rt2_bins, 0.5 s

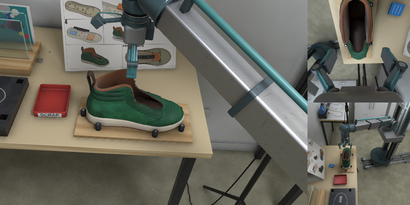R 748 469 1020, 0 0 -100, 99 -16 0, 96. Camera 117 595 1509, 68 -22 -69, -20 -97 12

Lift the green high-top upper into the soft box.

0 126 131 81 128 128 128 0
